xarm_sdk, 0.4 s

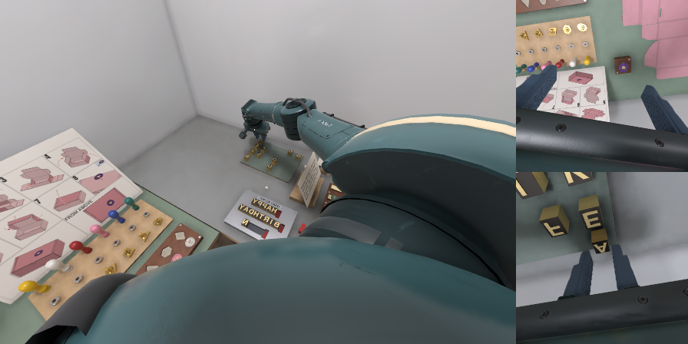R 607 -522 53, 14 -38 -91, 94 33 1, 26. L 433 392 400, 0 0 -100, 0 100 0, 110. Base. Head -41 49. Camera 88 -51 593, 49 -43 -75, -66 -75 0
right.set_servo_cartesian([606.9, -521.6, 52.9, 179.7, 23.8, 109.0])
right.set_gripper_position(202)
left.set_servo_cartesian([432.6, 392.1, 400.4, 180.0, 0.0, -179.9])
left.set_gripper_position(850)
base.move(0.0, 0.0, 0.0)
head.move(-41.0, 49.0)

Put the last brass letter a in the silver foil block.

right.set_servo_cartesian([607.1, -522.4, 34.0, 179.7, 23.9, 108.8])
left.set_servo_cartesian([432.9, 392.2, 400.2, 180.0, 0.0, -179.9])
